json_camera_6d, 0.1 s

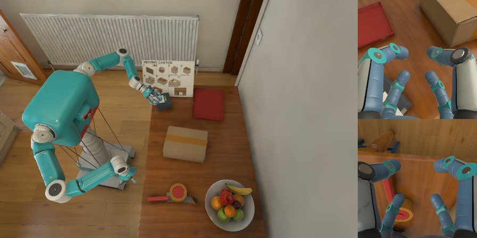R -284 341 1211, 6 54 84, 65 -66 37, 59, tips 0 -37 123, 36 0 123, 0 36 123, -36 0 123. L -148 -132 1513, 76 62 19, -9 39 -92, 36, tips 0 25 123, 25 0 123, 0 -24 123, -25 0 123. Base. Camera 2129, 1 -56 -83
{"right": {"position": [-0.284, 0.341, 1.211], "rotation": [-0.754, -0.524, 0.396, 0.654, -0.658, 0.374], "gripper": 0.059, "thumb": [0.000, -0.037, 0.123], "index": [0.036, 0.000, 0.123], "middle": [0.000, 0.036, 0.123], "ring": [-0.036, 0.000, 0.123]}, "left": {"position": [-0.148, -0.132, 1.513], "rotation": [0.639, -0.685, -0.351, -0.089, 0.388, -0.917], "gripper": 0.036, "thumb": [0.000, 0.025, 0.123], "index": [0.025, 0.000, 0.123], "middle": [0.000, -0.024, 0.123], "ring": [-0.025, 0.000, 0.123]}, "base": [0.000, 0.000, 0.000]}

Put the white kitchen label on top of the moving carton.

{"right": {"position": [-0.284, 0.342, 1.211], "rotation": [-0.754, -0.524, 0.396, 0.654, -0.658, 0.374], "gripper": 0.059, "thumb": [0.000, -0.037, 0.123], "index": [0.037, 0.000, 0.123], "middle": [0.000, 0.036, 0.123], "ring": [-0.036, 0.000, 0.123]}, "left": {"position": [-0.163, -0.141, 1.527], "rotation": [0.581, -0.740, -0.339, -0.105, 0.345, -0.933], "gripper": 0.037, "thumb": [0.000, 0.025, 0.123], "index": [0.025, 0.000, 0.123], "middle": [0.000, -0.025, 0.123], "ring": [-0.025, 0.000, 0.123]}, "base": [0.000, 0.000, 0.000]}
